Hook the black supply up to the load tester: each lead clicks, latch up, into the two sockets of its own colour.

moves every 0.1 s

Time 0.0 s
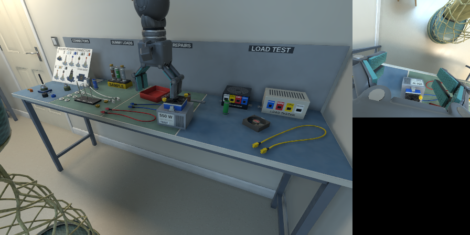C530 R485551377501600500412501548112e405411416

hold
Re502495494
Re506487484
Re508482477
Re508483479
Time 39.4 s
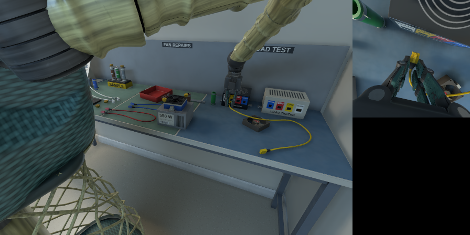C530 R572603462500600499591500458017e568478363

hold
hold
R499499500
hold
R499500500500501500500
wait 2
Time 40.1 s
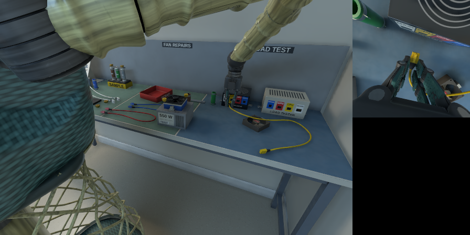C530 R572603462500600500590500457017e568477363

hold
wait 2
R505501509
R509503517
R510503519
R508502516
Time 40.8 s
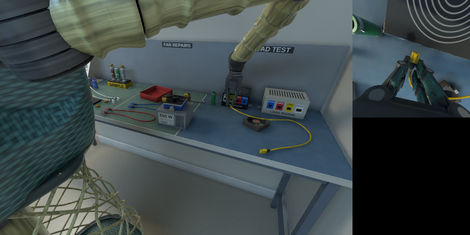C530 R575604468499600499590500457017e567480367

R505500512
R504499508
R503500507
R503500506
R501500505
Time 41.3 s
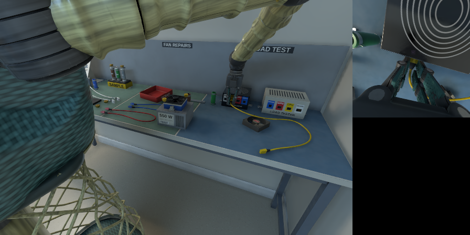C530 R576604472500600499590500457017e566482371

hold
hold
R502500506501499500500
R504500509
R504500510
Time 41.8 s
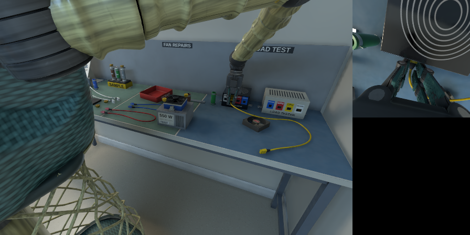C530 R577604473499600499591500458017e566483372

R504500510
hold
R503500508
R501500505
R500500501
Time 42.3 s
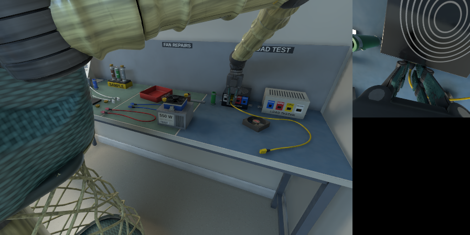C530 R577604474499600498591500458017e566483373

R499500501
hold
R499500501
hold
R499500501501500500510
R499500501501500500505
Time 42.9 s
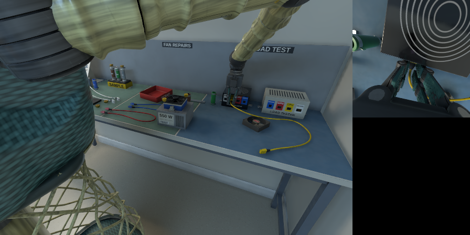C530 R577604473499600499590500457018e566483372

hold
hold
R500498499
R499489497500499500500
R498480493500497501500
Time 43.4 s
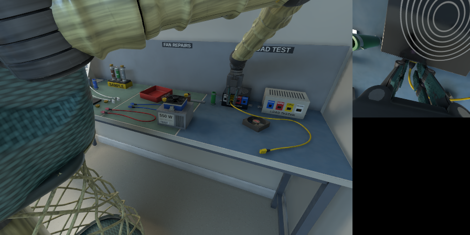C530 R577602473499600500591501458022e566482370

R499477483501488503500
R502480472502479505500
R504485463502473507500
R504488459501469508500
R504491459500467508500
